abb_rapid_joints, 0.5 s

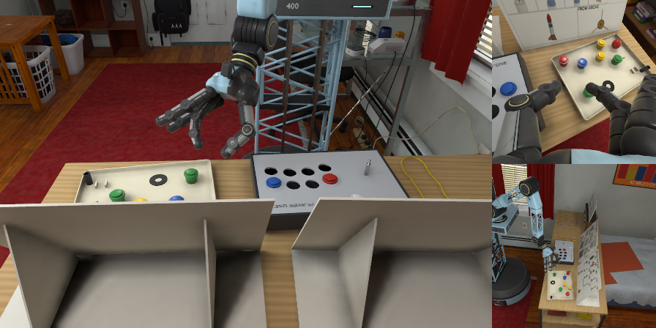R joints 20 45 -1 132 4 -44 84, 663 -247 108, 67 -31 -68, -35 -93 9, 43, tips 0 -34 176, 30 122 159, 0 32 178, -30 125 157. Torso joints 584. Camera 1319 -152 537, -81 -3 -59, -4 100 0
MoveAbsJ [20.3,44.7,-0.7,132.4,3.9,-44.3,83.6], vmax, fine, tool0;
g_MoveTo 43.5;
Set_thumb [0.0,-34.5,175.9];
Set_index [30.3,122.0,159.4];
Set_middle [0.0,32.3,178.0];
Set_ring [-30.3,125.0,156.7];
Set_torso [583.7];

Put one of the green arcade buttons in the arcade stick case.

MoveAbsJ [23.5,50.6,-1.6,128.2,5.2,-45.6,85.3], vmax, fine, tool0;
g_MoveTo 43.4;
Set_thumb [0.0,-34.8,176.3];
Set_index [30.3,124.6,157.0];
Set_middle [0.0,32.4,178.0];
Set_ring [-30.3,124.9,156.8];
